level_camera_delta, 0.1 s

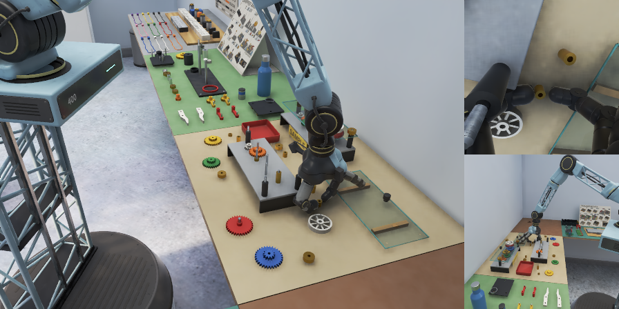R 231 658 780, 11 99 8, 81 -14 57, 18, tips 0 -22 158, 30 121 160, 0 19 160, -30 124 157. Base. Camera 666, 0 54 84, 100 0 0

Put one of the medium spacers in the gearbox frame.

R500502500500500500493t500503500i500503497m500495500r500500500 B500500500
